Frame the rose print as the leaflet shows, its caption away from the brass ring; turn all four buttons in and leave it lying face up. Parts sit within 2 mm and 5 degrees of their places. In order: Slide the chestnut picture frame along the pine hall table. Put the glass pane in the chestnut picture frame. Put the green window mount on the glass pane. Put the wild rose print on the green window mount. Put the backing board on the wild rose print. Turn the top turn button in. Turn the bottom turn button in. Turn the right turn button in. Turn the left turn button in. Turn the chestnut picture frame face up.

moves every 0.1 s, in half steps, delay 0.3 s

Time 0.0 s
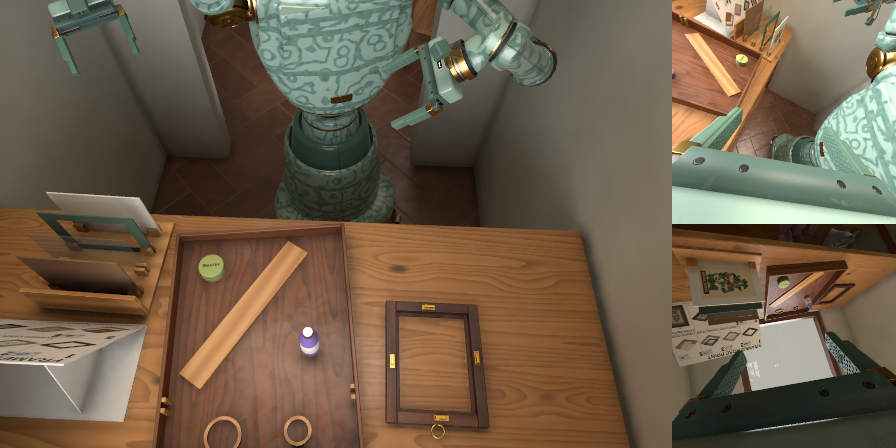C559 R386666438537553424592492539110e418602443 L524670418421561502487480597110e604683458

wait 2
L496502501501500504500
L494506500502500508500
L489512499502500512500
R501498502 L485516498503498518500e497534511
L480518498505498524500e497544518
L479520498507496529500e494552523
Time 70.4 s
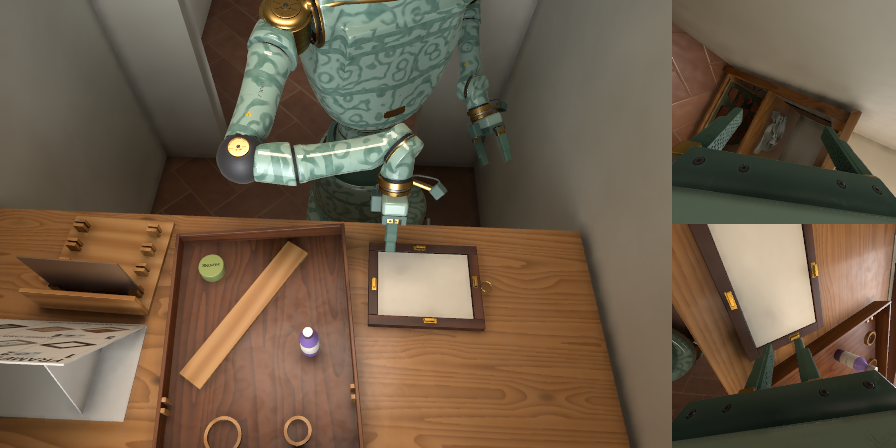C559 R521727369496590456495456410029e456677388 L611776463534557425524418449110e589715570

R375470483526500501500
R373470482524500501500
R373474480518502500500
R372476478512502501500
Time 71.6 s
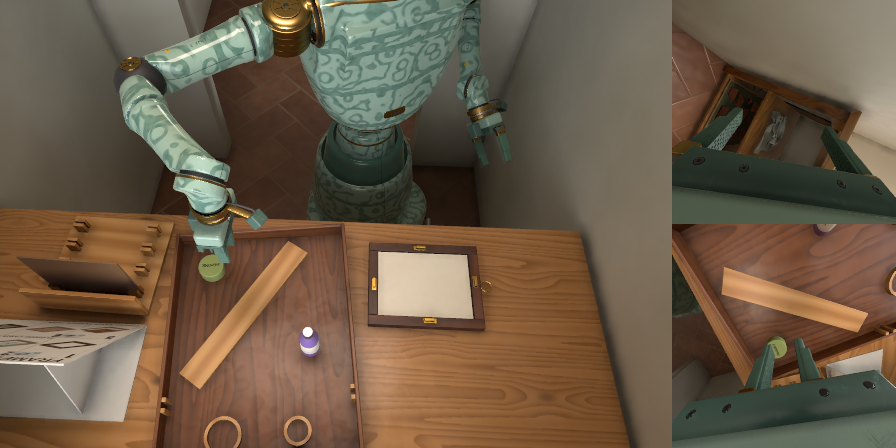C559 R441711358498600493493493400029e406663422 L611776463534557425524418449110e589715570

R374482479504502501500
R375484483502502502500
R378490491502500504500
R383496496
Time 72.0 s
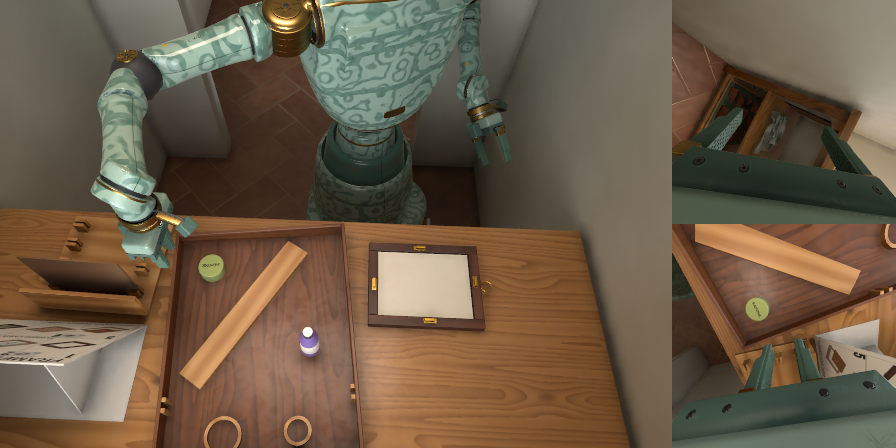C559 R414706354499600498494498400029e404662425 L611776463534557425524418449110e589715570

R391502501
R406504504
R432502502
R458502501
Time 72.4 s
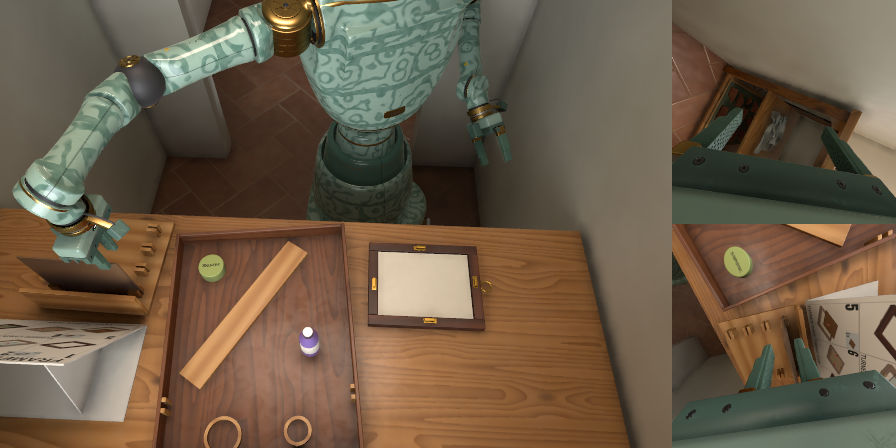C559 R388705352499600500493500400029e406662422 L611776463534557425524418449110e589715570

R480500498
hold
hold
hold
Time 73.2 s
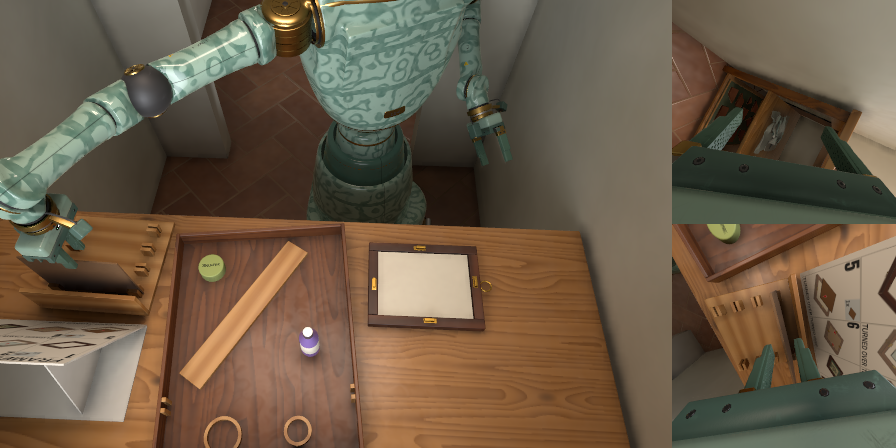C559 R375705353498600499493499400029e411662416 L611776463534557425524418449110e589715570

R500534500
R500540500502500498500
R500538500
R500528498502500500500
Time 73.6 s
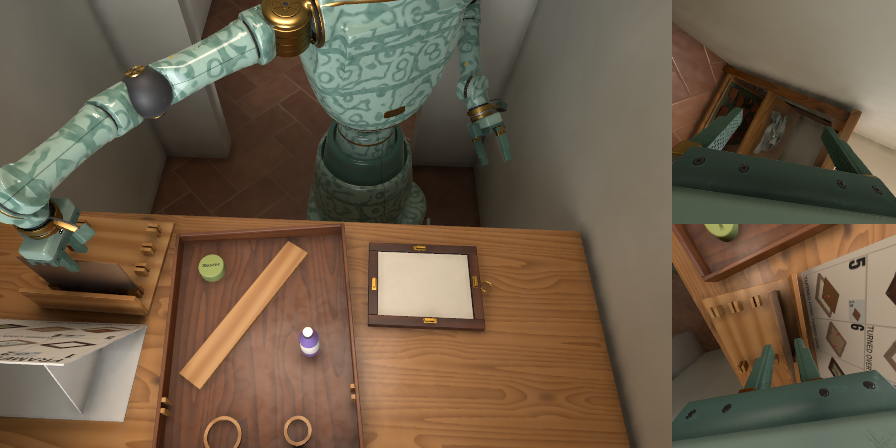C559 R375709353498600500493500400029e411663416 L611776463534557425524418449110e589715570

R500516500
R502506500
hold
R500500500
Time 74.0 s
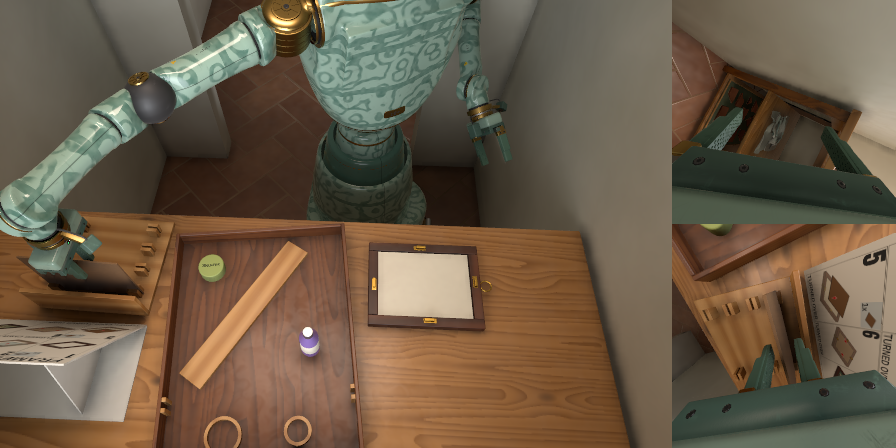C559 R374716353499600502493502400029e412665414 L611776463534557425524418449110e589715570

R500500500500500500471
hold
hold
hold
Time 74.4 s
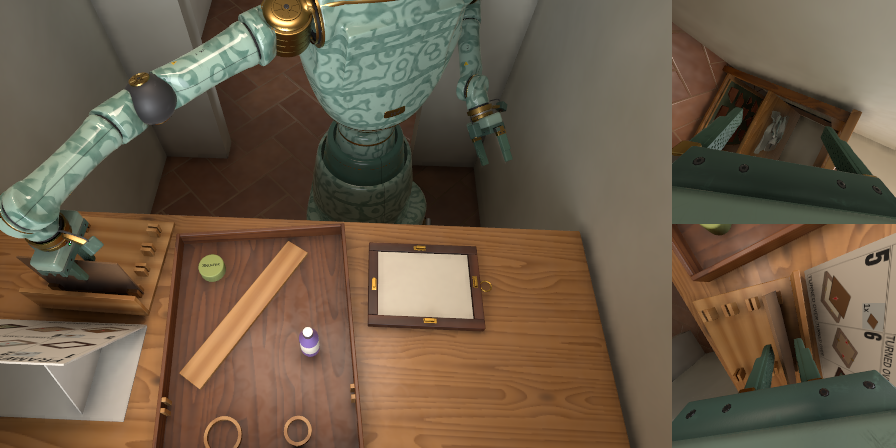C559 R374717353498600502493502400029e412666414 L611776463534557425524418449110e589715570

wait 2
R500492498
R500484498498500498500
R500470500
R502456500
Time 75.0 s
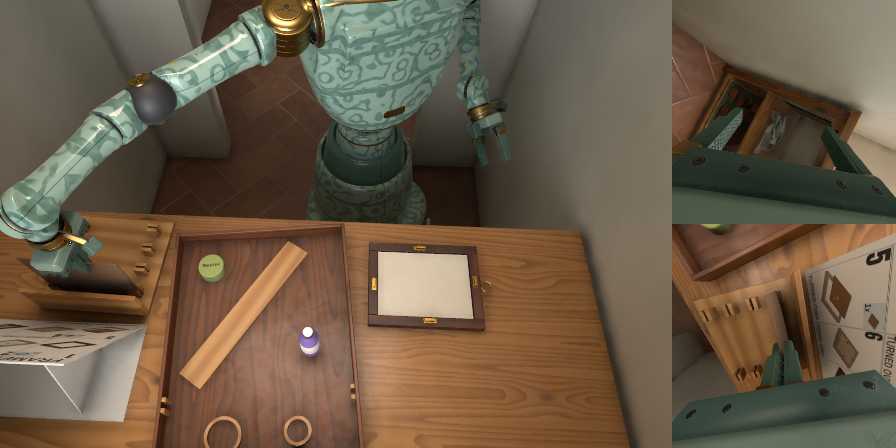C559 R374717353498600502493502400003e412666414 L611776463534557425524418449110e589715570

R508446499
R520444498
R546454496
R572464497
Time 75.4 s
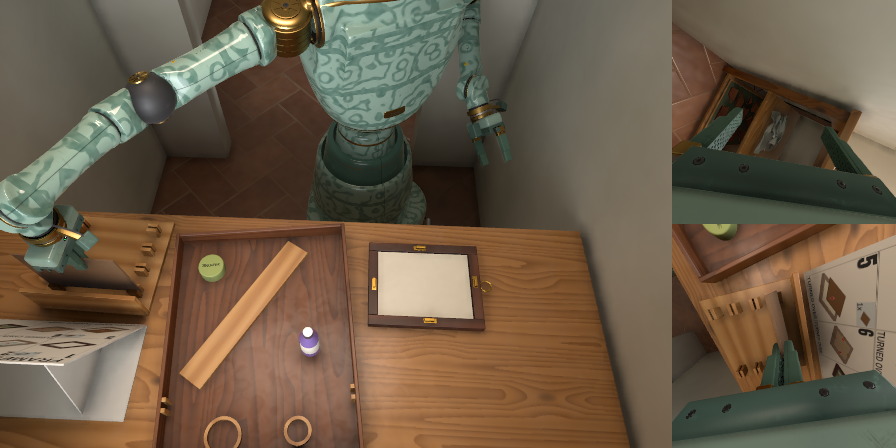C559 R375711353499600502493502400003e412664413 L611776463534557425524418449110e589715570

R596478496
R616488496
R626496494
R632498494
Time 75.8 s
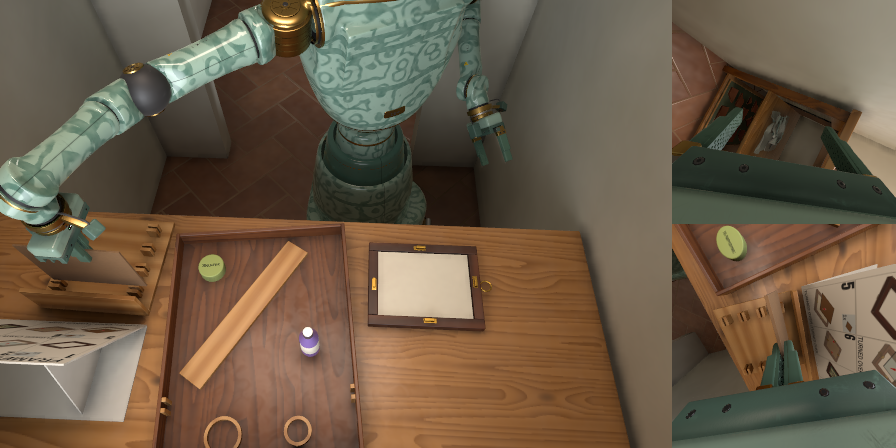C559 R384702352498600501493501400003e409662417 L611776463534557425524418449110e589715570

R634500493
R634500493500500498500
R632500496496500499500
R633500498494500499500
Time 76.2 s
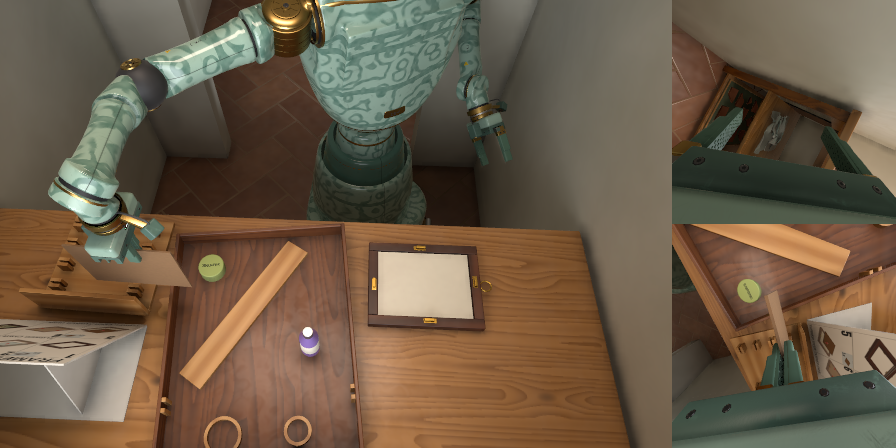C559 R409700350498600501493500400003e408663419 L611776463534557425524418449110e589715570

R633500500492498499500
R635500499488498499500e532500464
R631502504484498500500
R630504510480498500500
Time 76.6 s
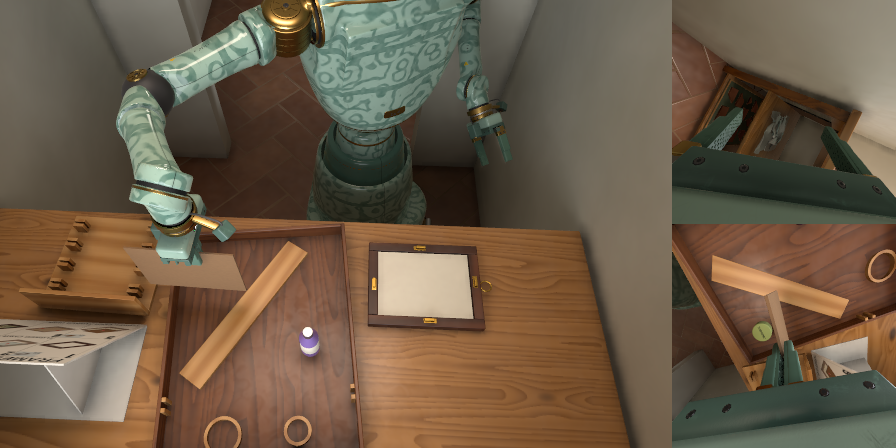C559 R437700349498600498493497400003e412664414 L611776463534557425524418449110e589715570

R629506518476498501500
R628506522472498501500
R626508525470498502500
R624512525470498502500
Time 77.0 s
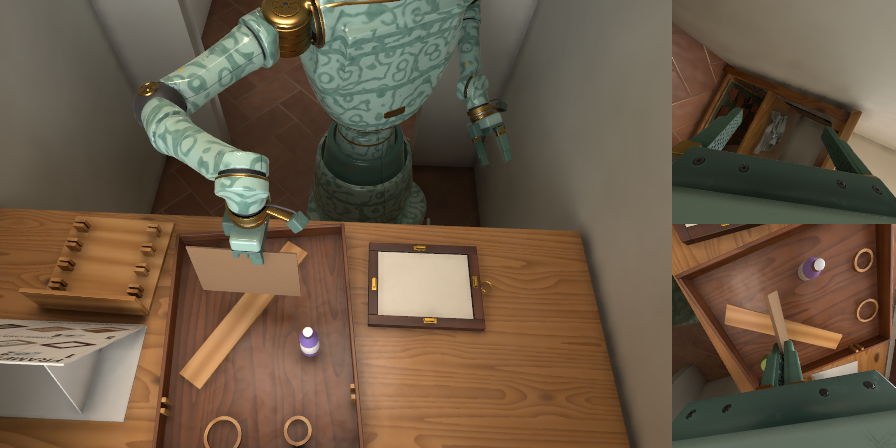C559 R465701349497599486494486401003e419665406 L611776463534557425524418449110e589715570

R624516527466498502500
R623520529462498503500
R619524530460498503500
R619528532460496505500
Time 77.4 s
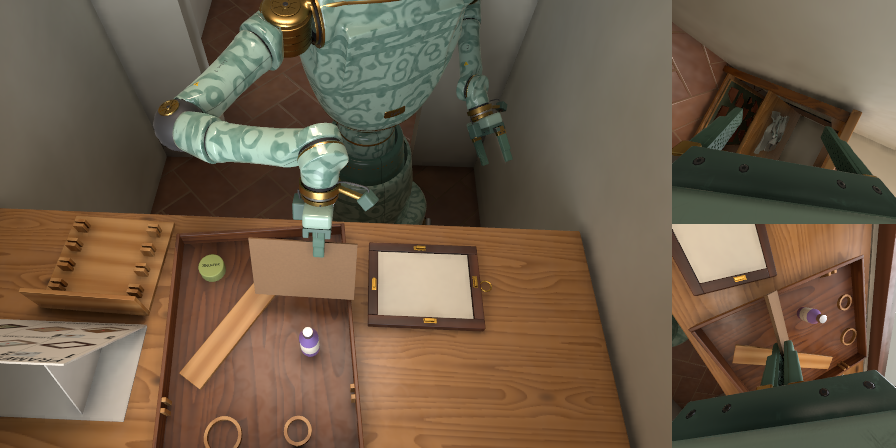C559 R492704354495593464496464407003e430667398 L611776463534557425524418449110e589715570

R619528532460496505500e625528470
R617528530462498503500e631530482
R606534525468498502500
R595540518476498503500
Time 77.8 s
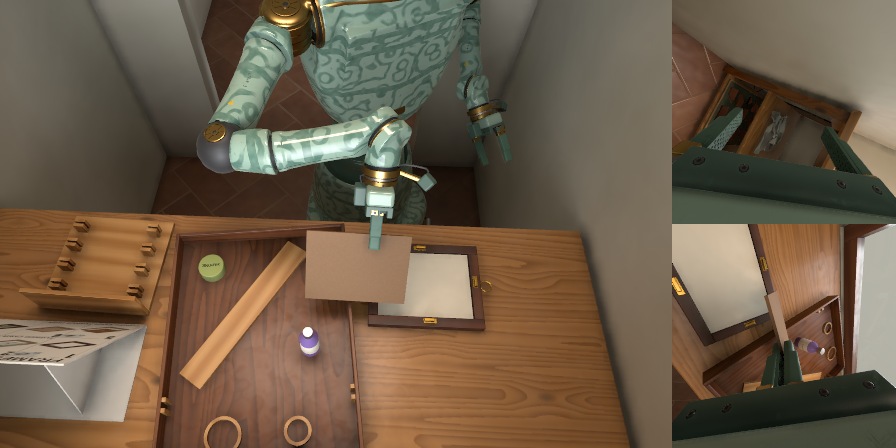C559 R518709359493579439499439421003e451671389 L611776463534557425524418449110e589715570

R580544510484498502500
R563544504
R540534501496500500500
R524522499
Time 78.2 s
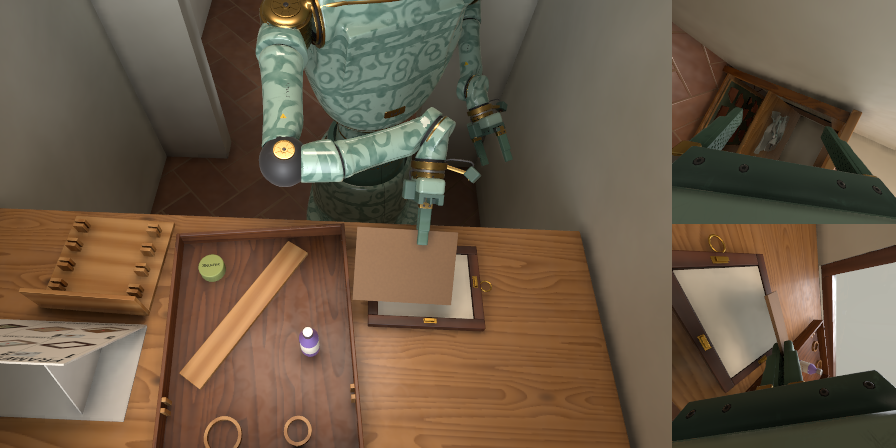C559 R542716364492562422502422438003e478678387 L611776463534557425524418449110e589715570

R510510499
hold
R498500500
hold
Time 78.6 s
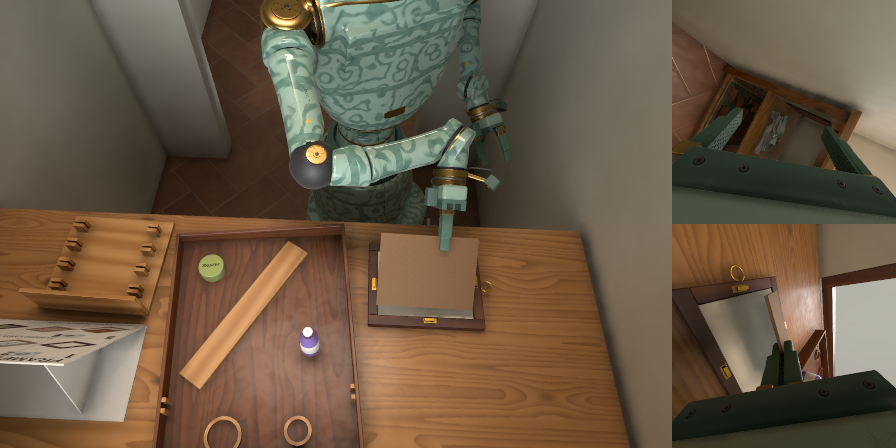C559 R552724364492558419503419442003e488683390 L611776463534557425524418449110e589715570

hold
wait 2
R498508500498500500500
R500516500496498502500
R500520500
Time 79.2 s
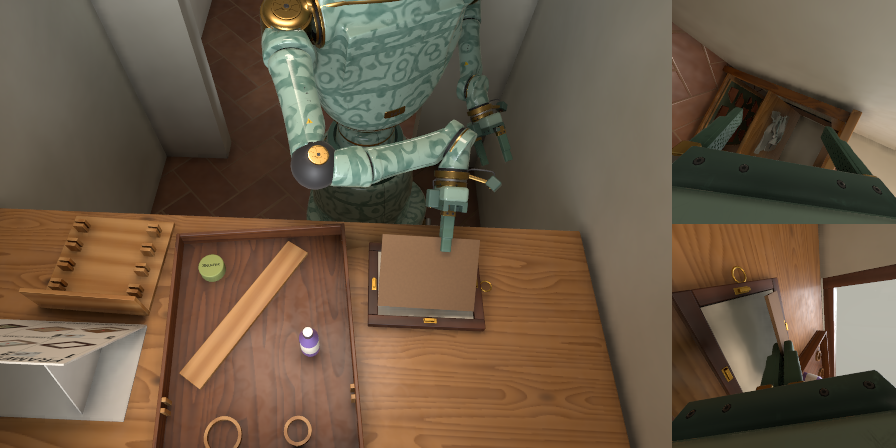C559 R552724364492558419503419441003e489683390 L611776463534557425524418449110e589715570

R502516500
R506510499
R512504499
R510502497498500496500
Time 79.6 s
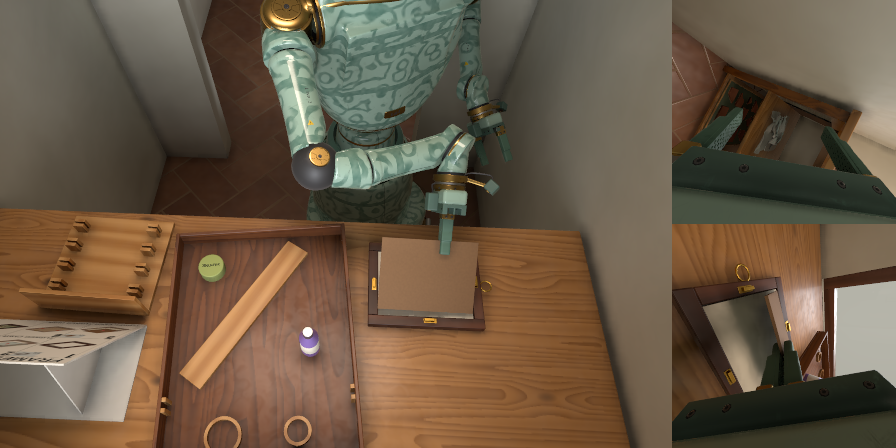C559 R552728364492557418504418443003e489685390 L611776463534557425524418449110e589715570

R504504498499500494500
R498504498501498492500
R496504497501498492500
R497502494
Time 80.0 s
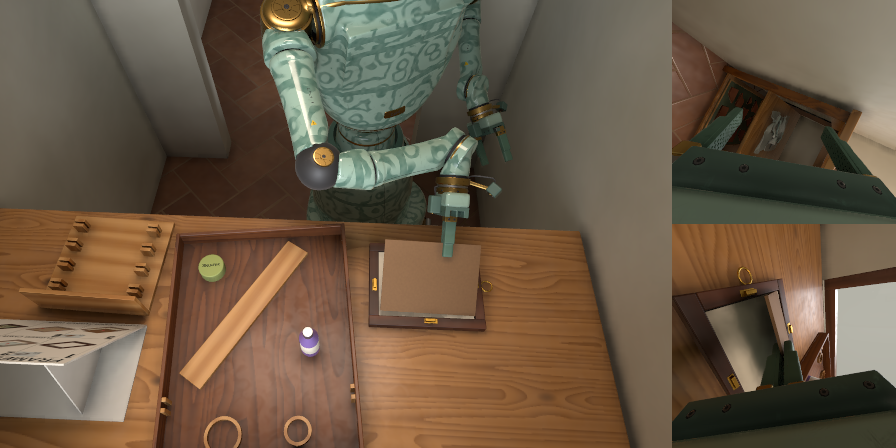C559 R554729364492556418503418443003e490686391 L611776463534557425524418449110e589715570

R499500494
hold
R500500498500500500523
hold
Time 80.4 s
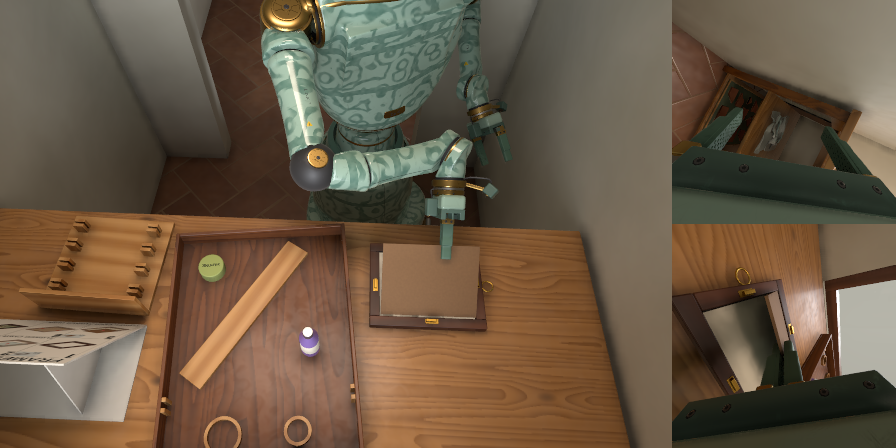C559 R553730363495557418500418443003e488686390 L611776463534557425524418449110e589715570

hold
hold
hold
R500504502504500500500
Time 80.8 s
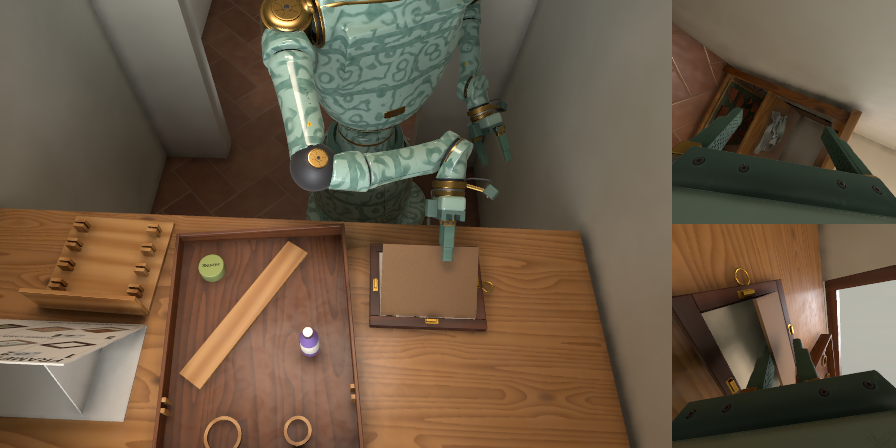C559 R553730362495557418500418443026e488686390 L611776463534557425524418449110e589715570

R501512506508500499500
R499522510514502500500
R499528510518502500500
R501530510520500500500
R501530512520500500500
R499528512520500500500
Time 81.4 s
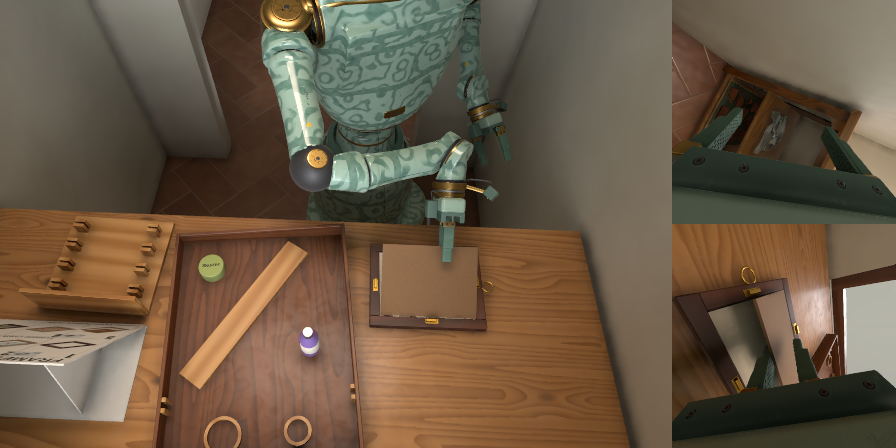C559 R553732363495562421499421438026e488687390 L611776463534557425524418449110e589715570

R499524512518500498500
R500516516512500499500
R501508522
R501502526
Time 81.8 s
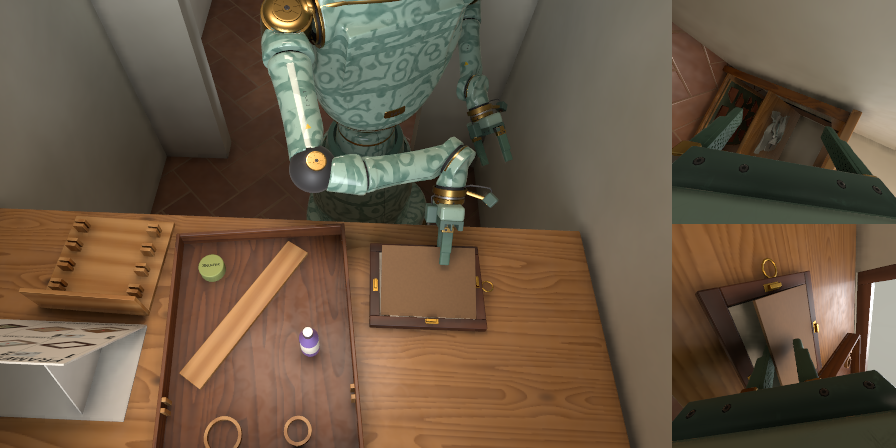C559 R554739366495573431498431427026e487688391 L611776463534557425524418449110e589715570

R501498524
R500498518
R500500514
hold
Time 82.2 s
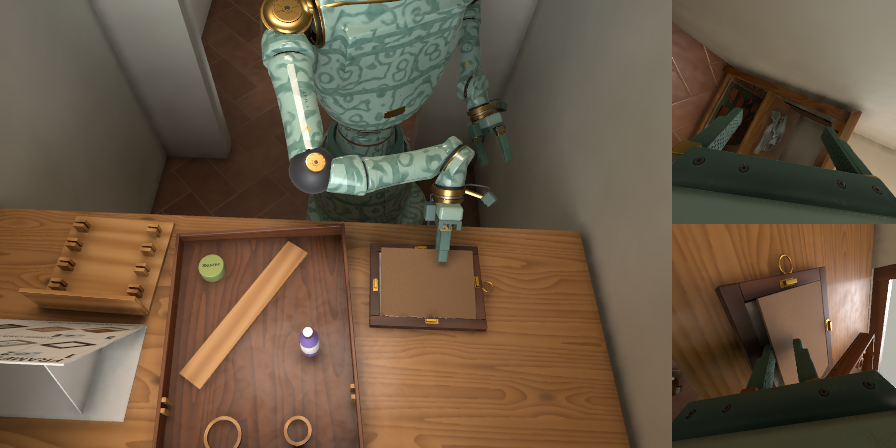C559 R554742370495576435498435424026e487690391 L611776463534557425524418449110e589715570

hold
hold
R500498500
hold
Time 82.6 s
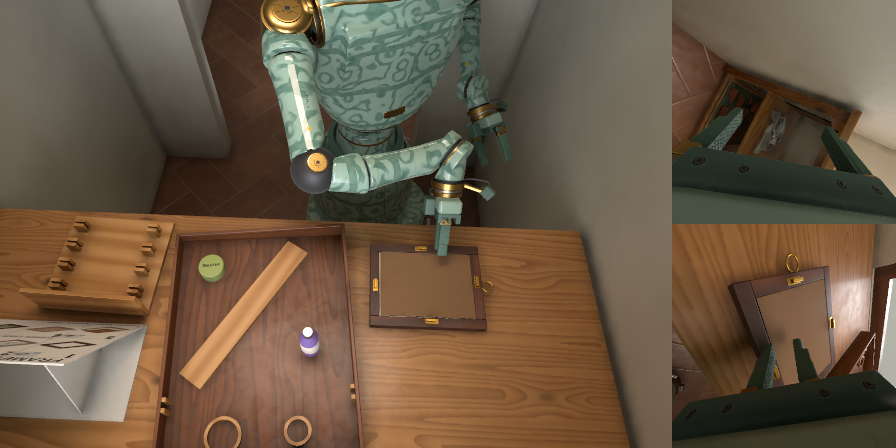C559 R554741373495576435498435424026e488690392 L611776463534557425524418449110e589715570

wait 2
B502499500
B507497500
B512494500
B513493500
B509495500
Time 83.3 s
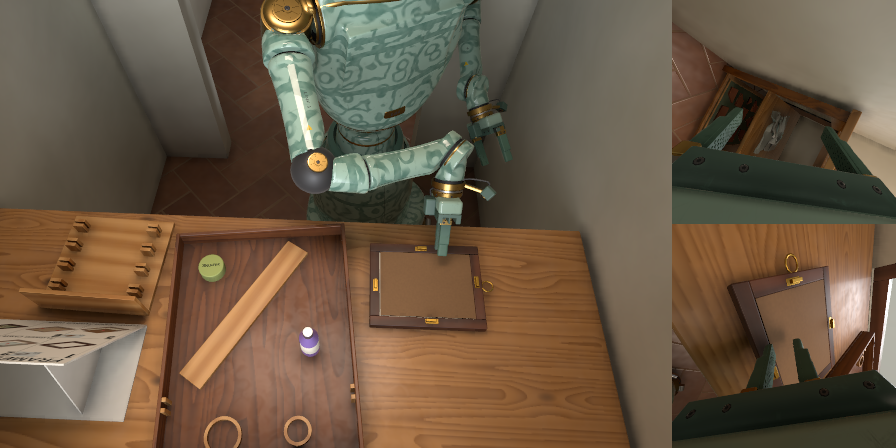C559 R554741372495576435498435424026e488690391 L611776462534557425524418449110e589715570

hold
hold
hold
hold
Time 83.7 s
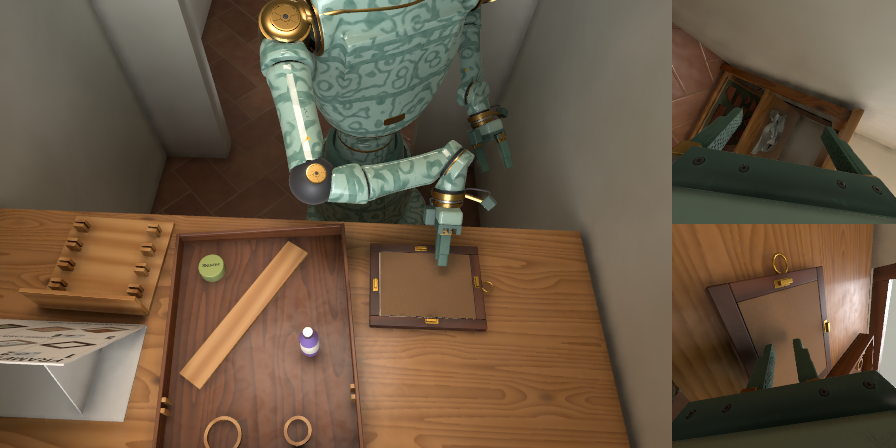C559 R553742367495576435498435424026e487690386 L610776457534557425524418448110e589715564

R500490500
R502478500502506498500
R509472495508520487500
R517474488517536478503
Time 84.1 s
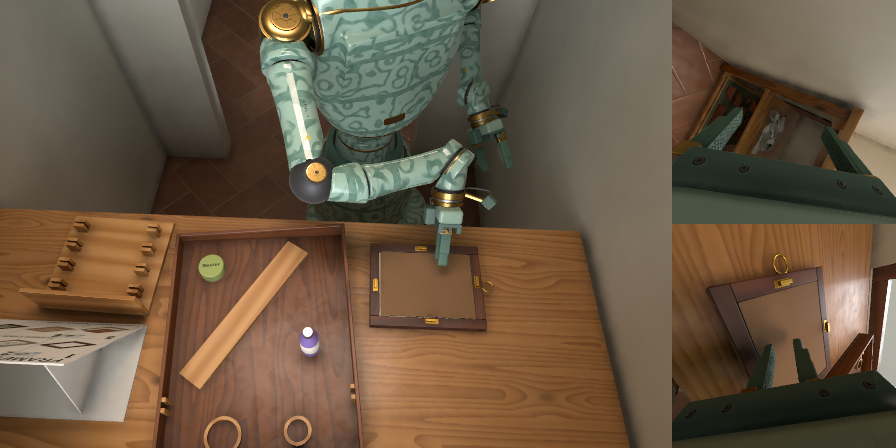C559 R554741367495576435498435424026e487690386 L611776457534557425524418449110e589715564

R526488483526554467500
R534500480531568458500
R537506477533574458500
R537506475534578462500
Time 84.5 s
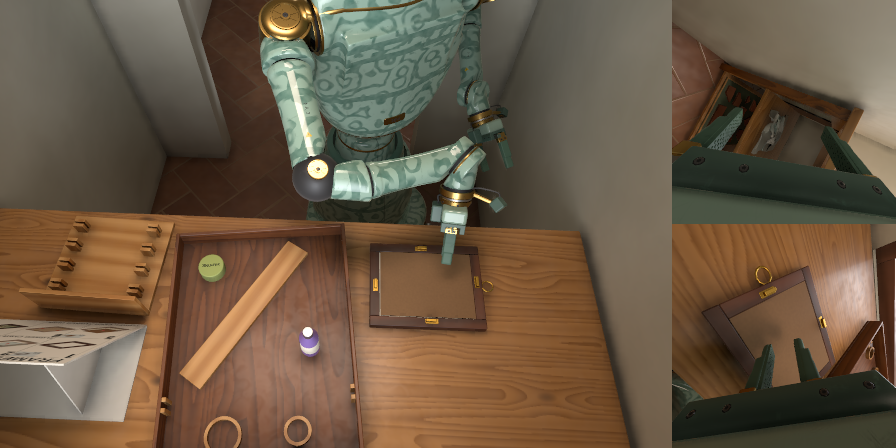C559 R556736365493582443476443421029e489687386 L611776457534557425524418449110e589715564

R537506477532580468500
R538506479531582474500
R538508479532582480500
R536510479530578484500
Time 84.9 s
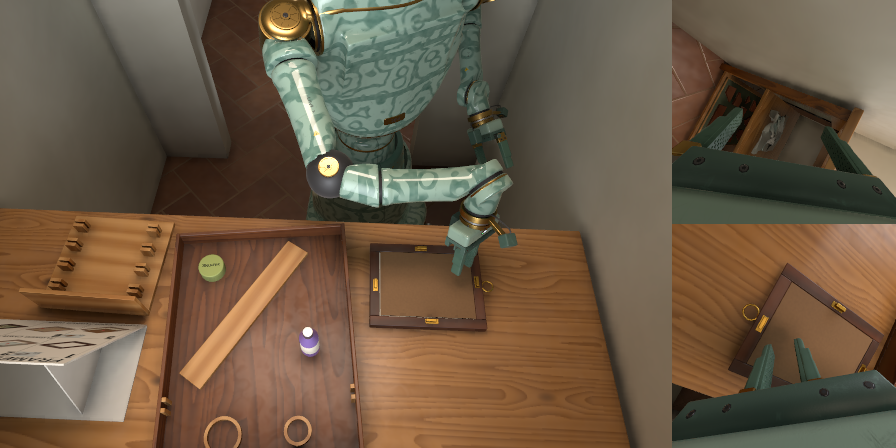C559 R564738360493595469423475442029e496687387 L611776457534557425524418449110e589715564

R527518487523558487500
R517526492515538492500
R507526495505518495500
R504518498
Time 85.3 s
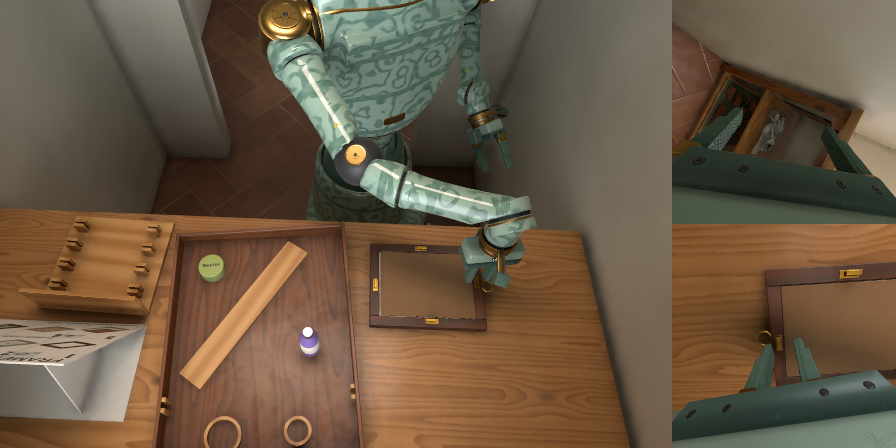C559 R572740356496600494400495492029e509683392 L611776457534557425524418449110e589715564

R500510498
hold
R500500500500500500500
hold
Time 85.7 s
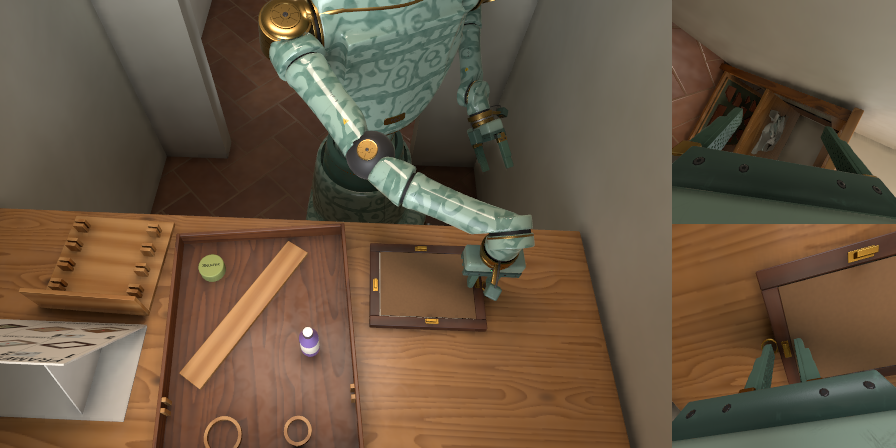C559 R573745355498600499400498504029e515683395 L611776457534557425524418449110e589715564

hold
hold
R498500500502500498500
R496500499502498498471
R498500498502498498500
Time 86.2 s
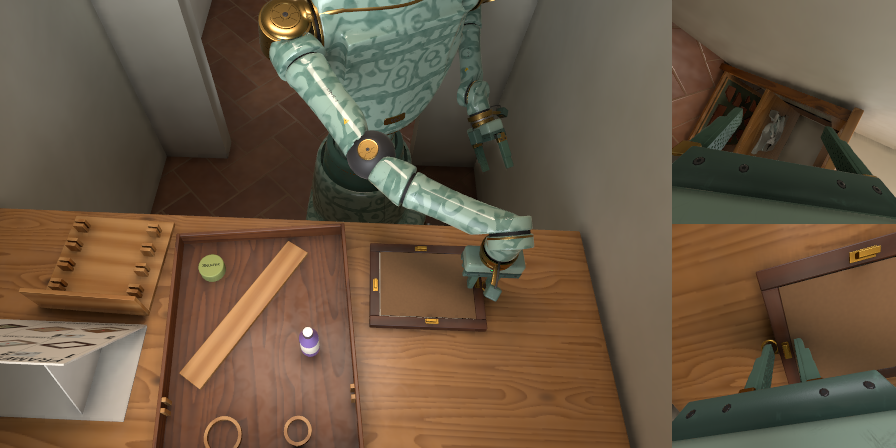C559 R573745355498600499400498504029e515683396 L611776457534557425524418449110e589715564

hold
hold
R500498500500496500500
R500500500500478500500
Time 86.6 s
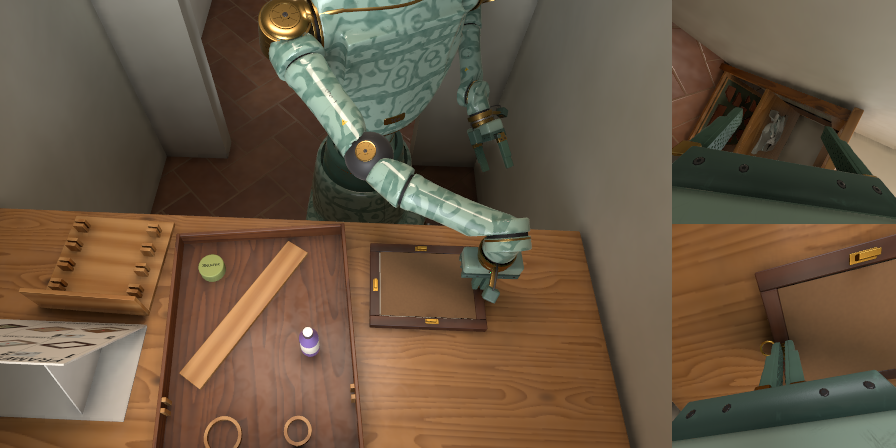C559 R573745355500600500400500503005e514684395 L610776457534557425524418449110e589715564

R500500500500456500500
R500500500498428500500
R500500500498404500500
R498500500498394500500
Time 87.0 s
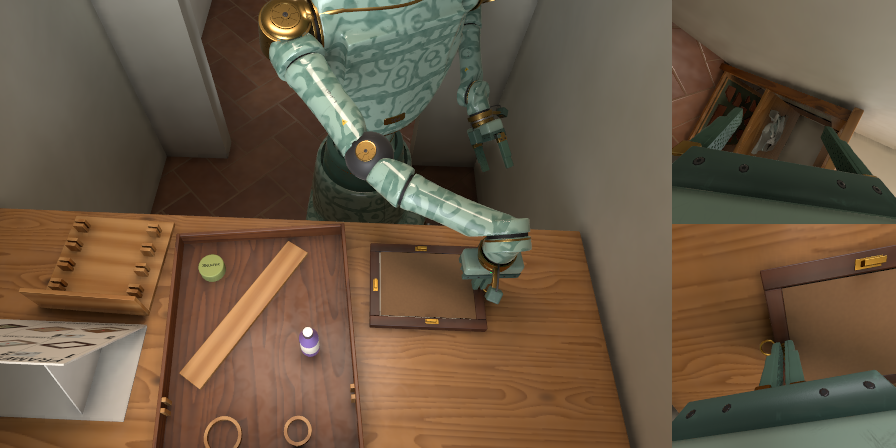C559 R573745354500600500400500492005e514684395 L611776457534557425524418449110e589715564

R498500500498394500500
R498500500498394500500
R498500500498396500500
R498500500498414500500
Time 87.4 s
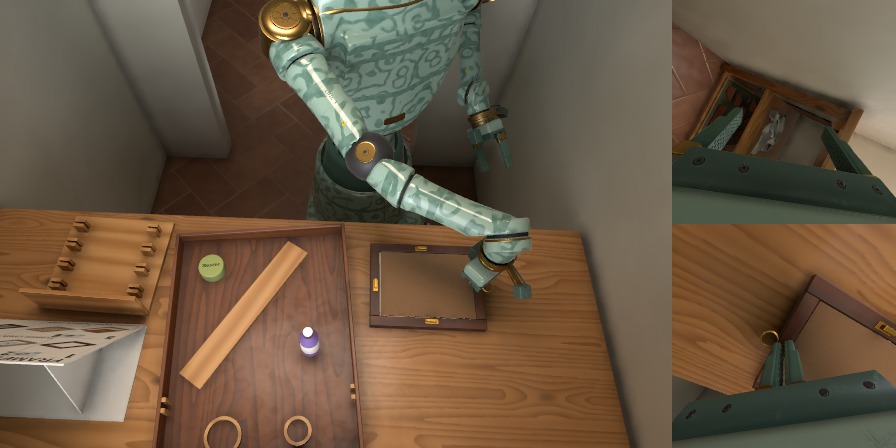C559 R573745355500600500429500430005e514684395 L611776457534557425524418449110e589715564

R498500498498438502500
R498500498500468502500
R498500500500490500500
hold
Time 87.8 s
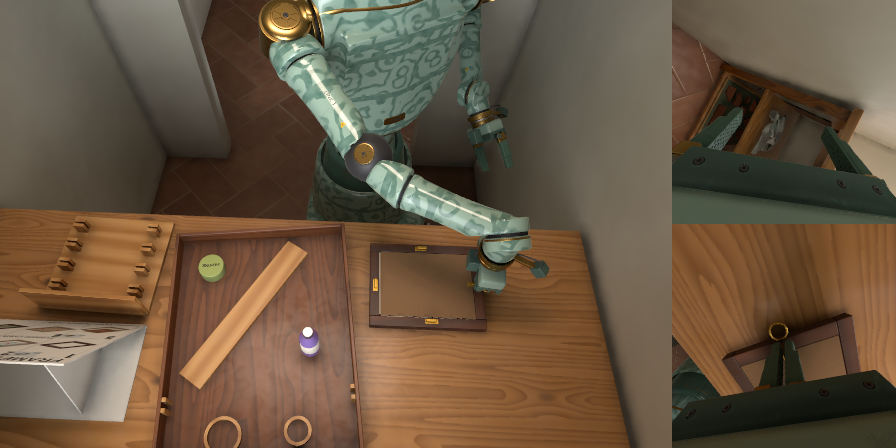C559 R573745355500600500489500401005e514685395 L611776457534557425524418449110e589715564

R498500500500498500500
hold
hold
R498500500500500500517
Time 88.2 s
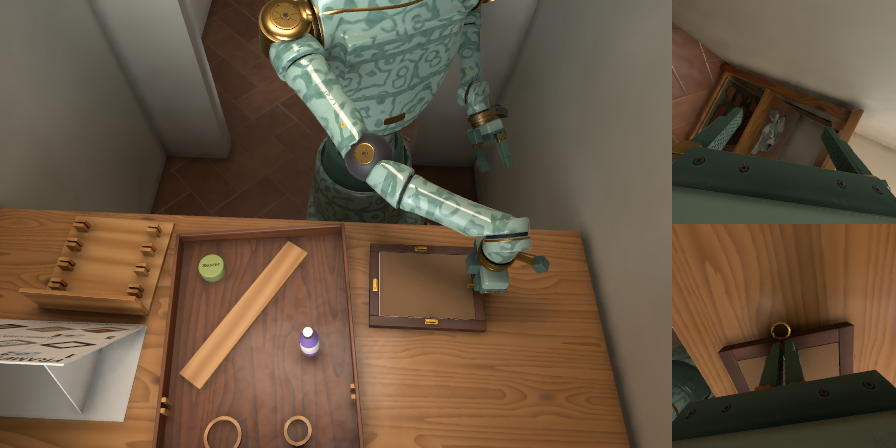C559 R573745355500600500498500400005e514685396 L611776457534557425524418449110e589715564

hold
hold
hold
R500496500
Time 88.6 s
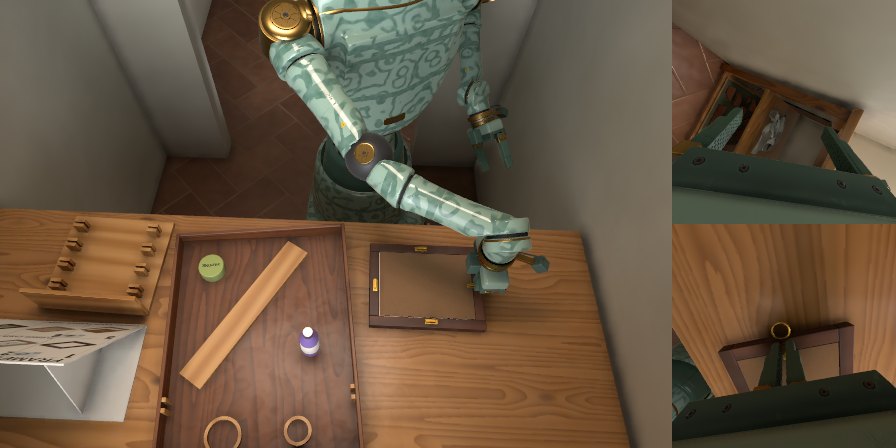C559 R573745354500600500498500400021e514685396 L611776457534557425524418449110e589715564

R496490500500504500500e491492491
R484484502500514500500
R452482502500538500500
R419486500500564500500
R397492501502584500500
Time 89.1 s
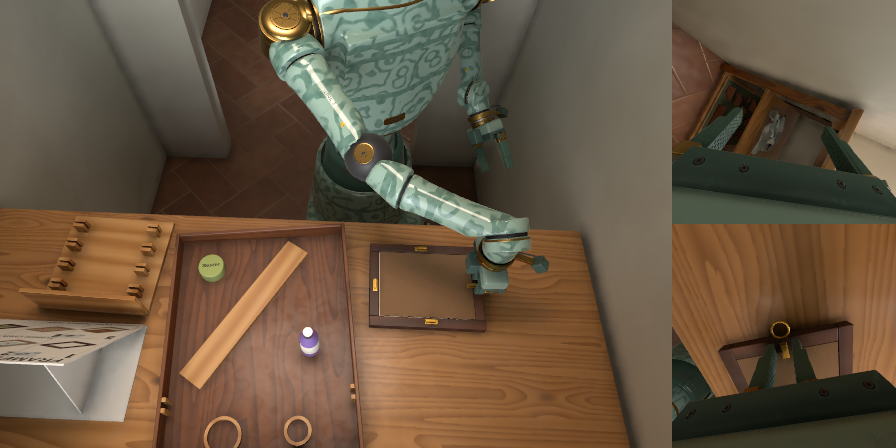C559 R573744355500600500497500400022e513684395 L611776457534557425524418449110e589715564

R387496502502592500500
R383498502502596500500
R385498502504596500500
R385500502504596500500
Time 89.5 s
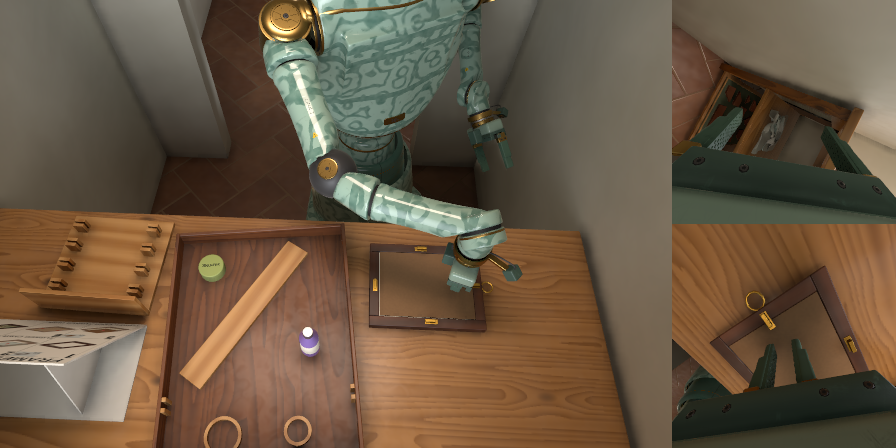C559 R558741355500600499457499410022e494688387 L610776457534557425524418449110e589715564

R387500502504592500500
R404506504502578500500
R430514503502558500500
R462518501502534502500
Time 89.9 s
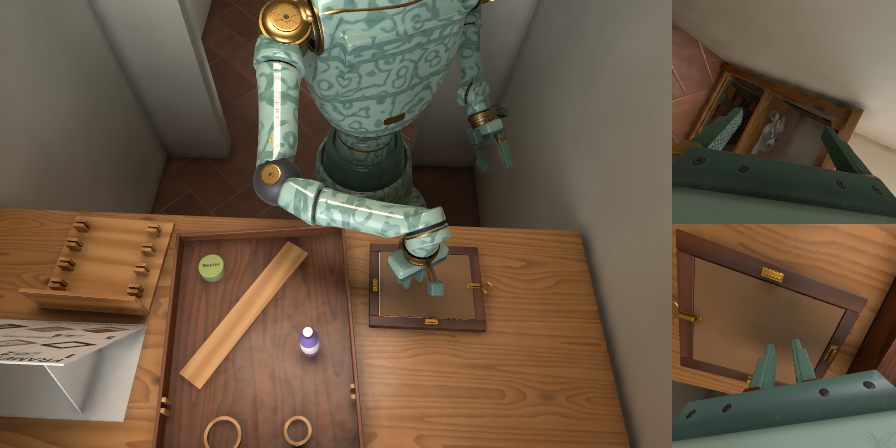C559 R534741356500600499409499459022e468688384 L611776457534557425524418449110e589715564

R486518500
hold
R500502500
hold
